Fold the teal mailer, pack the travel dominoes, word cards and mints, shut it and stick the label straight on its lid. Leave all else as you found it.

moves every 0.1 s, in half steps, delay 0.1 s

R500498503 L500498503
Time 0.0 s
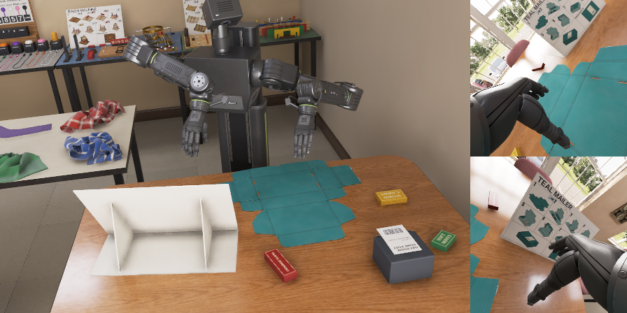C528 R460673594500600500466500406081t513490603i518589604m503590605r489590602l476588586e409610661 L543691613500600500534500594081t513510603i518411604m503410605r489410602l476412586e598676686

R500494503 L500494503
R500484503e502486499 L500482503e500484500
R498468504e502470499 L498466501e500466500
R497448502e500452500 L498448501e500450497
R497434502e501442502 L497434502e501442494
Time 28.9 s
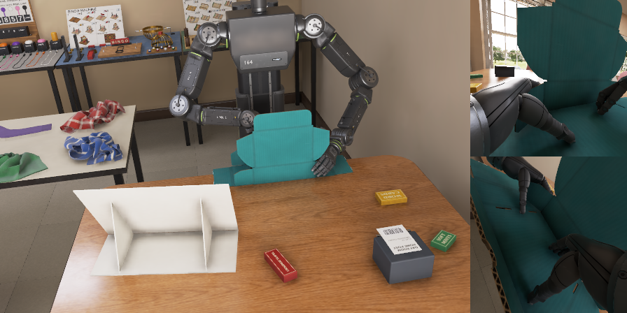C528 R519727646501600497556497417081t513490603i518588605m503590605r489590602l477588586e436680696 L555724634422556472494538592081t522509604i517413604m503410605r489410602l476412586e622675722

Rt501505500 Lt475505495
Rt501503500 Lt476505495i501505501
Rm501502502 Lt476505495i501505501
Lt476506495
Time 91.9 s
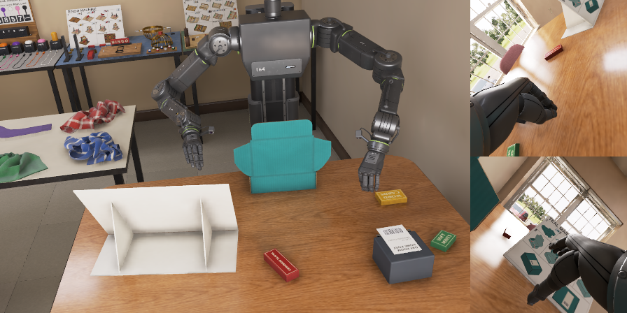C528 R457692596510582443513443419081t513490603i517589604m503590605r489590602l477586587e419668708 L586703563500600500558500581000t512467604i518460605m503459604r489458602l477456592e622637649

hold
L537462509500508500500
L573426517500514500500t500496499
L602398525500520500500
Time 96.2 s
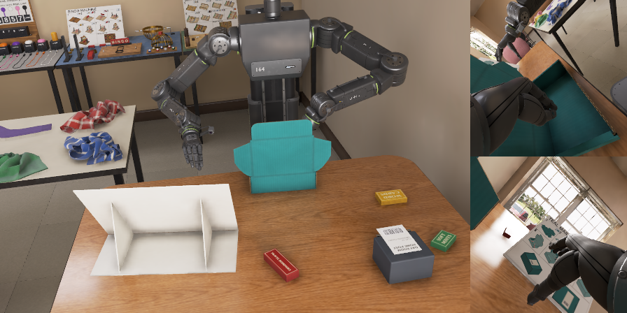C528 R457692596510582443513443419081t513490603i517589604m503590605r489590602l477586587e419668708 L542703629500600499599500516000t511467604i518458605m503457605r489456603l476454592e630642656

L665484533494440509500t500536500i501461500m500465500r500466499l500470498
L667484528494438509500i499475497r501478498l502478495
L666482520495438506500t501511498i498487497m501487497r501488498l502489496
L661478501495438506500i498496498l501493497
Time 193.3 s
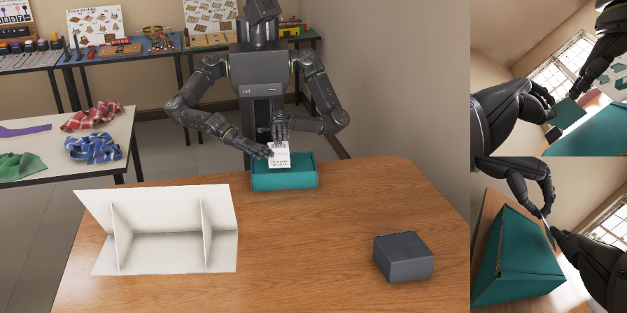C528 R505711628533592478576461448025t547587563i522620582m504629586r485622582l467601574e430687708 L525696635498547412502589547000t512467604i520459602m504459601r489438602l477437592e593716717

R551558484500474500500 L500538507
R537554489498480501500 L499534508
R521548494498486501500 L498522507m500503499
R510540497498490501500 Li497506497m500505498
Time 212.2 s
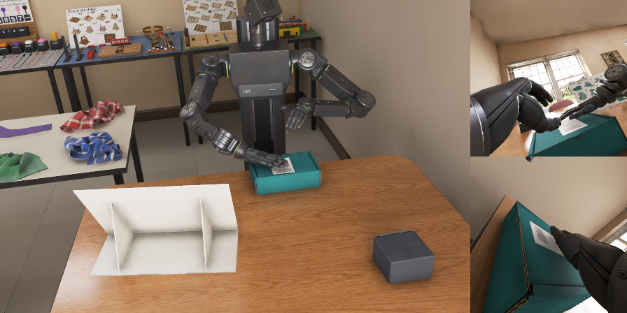C528 R515720624538591484584459464025t547587562i522620581m504628586r486622582l466603571e445692704 L537693660452548427492581558031t513482604i518439605m503439605r489438602l477437592e624706736

R507524490
R503524498
R498522501
R498518501m500501500r499500500
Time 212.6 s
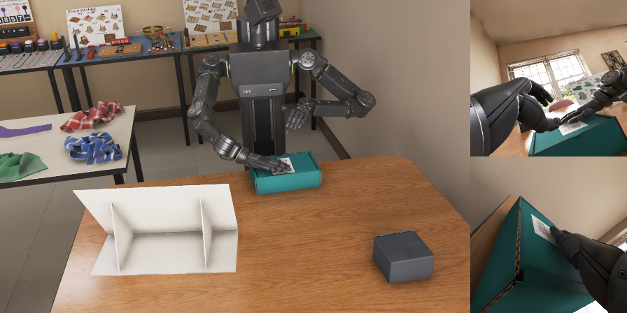C528 R516724621538592487586460469026t547587562i522621581m504630584r486623581l466603571e453690701 L537693660452548427492581558031t513482604i518439605m503439605r489438602l477437592e624706736

R500512503l500501500
R499494506m500498503l500501500
R498478511t499500500i500497504r499498502l501499501
R493474530t500500501l501498502
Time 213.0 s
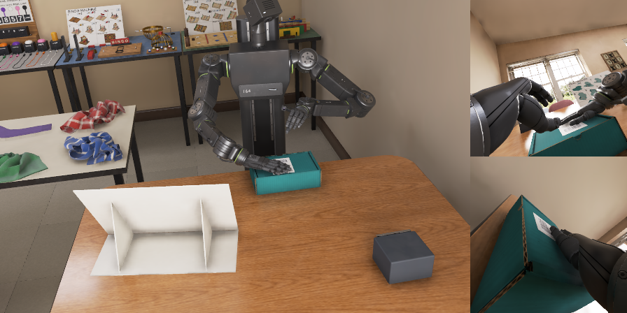C528 R516724621538591486586459469028t547587562i522623579m504632582r485624579l466605570e454691702 L537693660452548427492581558031t513482604i518439605m503439605r489438602l477437592e624706736

R490476553i500497503m500498502r500498502l500499501e431508518
R484486572i500499500m500498501r500501499
R485496582i500501499m500499500
R487506572t500500499r500503497
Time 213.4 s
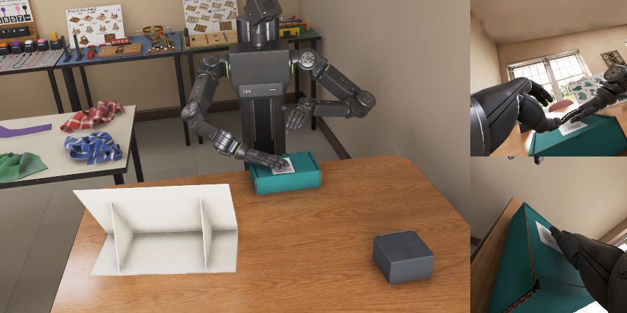C528 R514721629537592486587461469024t547587563i522619583m504628586r485621584l466603571e441693706 L537693660452548427492581558031t513482604i518439605m503439605r489438602l477437592e624706736

R490514556i500501499m500501500r500502497
R494524535
R496530521
R498524511r500501498
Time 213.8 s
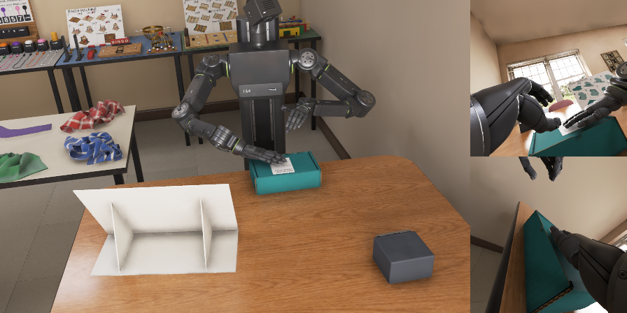C528 R513723637537592486587461469025t547587562i522620582m504629585r485621583l466603571e435695709 L537693660452548427492581558031t513482604i518439605m503439605r489438602l477437592e624706736

Rm500500499r501500500
Rt502499500
R498510504502498503500t502499501i501498502m501498502r502499501
Ri501498503l501499501
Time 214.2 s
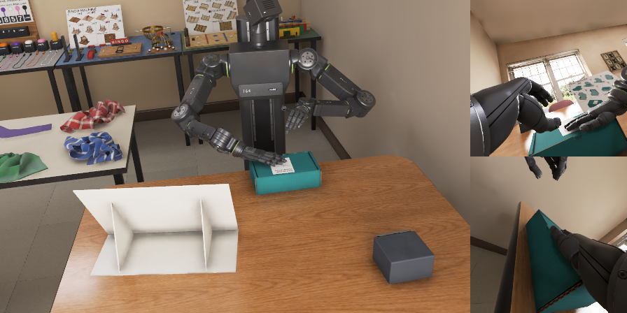C528 R513725638538591486586459469027t547587561i522622579m503631582r484624580l466604571e435697710 L537693660452548427492581558031t513482604i518439605m503439605r489438602l477437592e624706736

Rm501496505
Rt500499502i501497504m501497503r503498502
Rt499500502m501497504r503498502l501498502
R500512503r503497502
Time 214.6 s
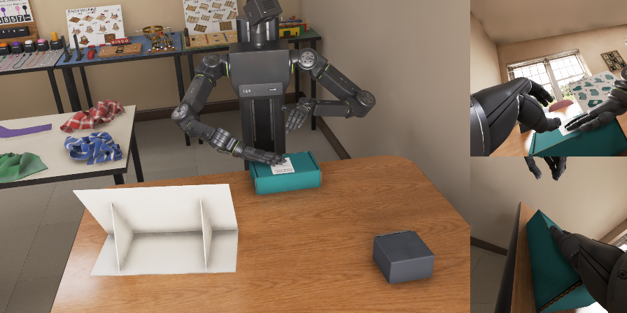C528 R513725638538591486586459469026t547587562i522622580m503631583r484624580l467604570e435697710 L537693660452548427492581558031t513482604i518439605m503439605r489438602l477437592e624706736

R500520503m501497504r503497502
R500524503t500499501i502497503m501495505r503497501l500499502
Rt500499502m501495506r502498500
R498506504502500506500i502496504r502499500l500498503
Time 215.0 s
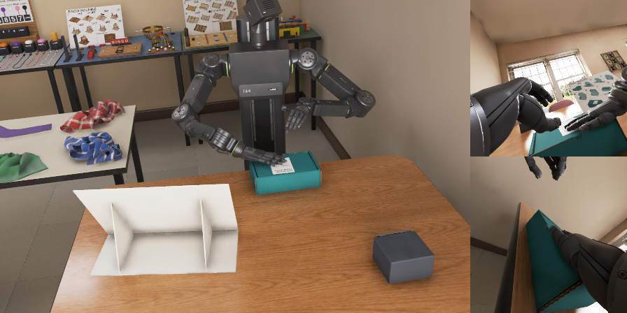C528 R513725638539591486586458469026t546588561i522622579m504631583r485624579l467604570e435697710 L537693660452548426492581558031t513482604i518439605m503439605r489438602l477437592e624706736

R494476502502502506500m501495506r501497502
R484450499502506506500i502495505m501493508l500497503
R468426494501510504500t501498502i501496505r500498502l500497503
R450414490500512503500t501500500i499500501m500497503r499501500l500500499e460452497
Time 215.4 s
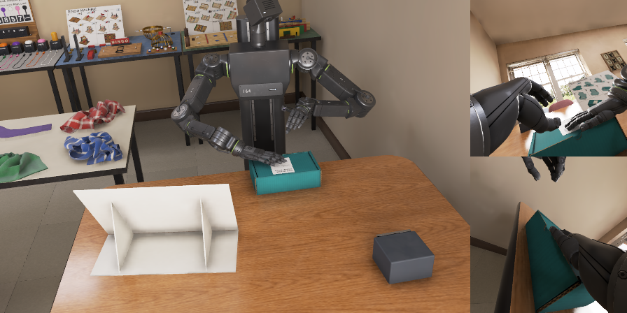C528 R512722637537592486586460467023t546587564i524618583m504626588r487621580l467602573e432695710 L537694660452548427492581558031t513482604i518439605m503439605r489438602l477437592e624706736

R434414485498512501500t500501499i499502498m499502497r498502500e457454503
R423418481500514500500m499504496r499500501l500502498e456454505
R416420479500514500500i499501498r499499502
R427432483500512500500i499501499m500502498
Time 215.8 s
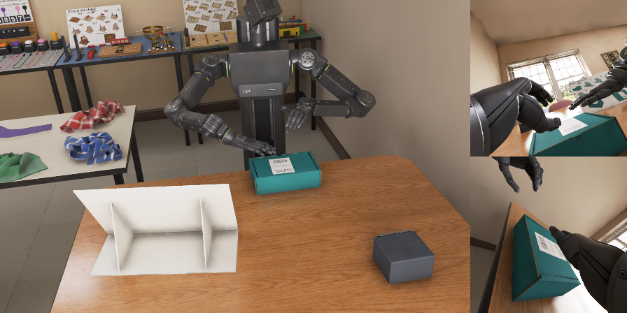C528 R503710635536592483584461462024t547587563i523619583m504627587r485623580l467603572e427689711 L537693660452548427492581558031t513482604i518439605m503439605r489438602l477437592e624706736

R453454491t501500500
hold
hold
Rt498501500
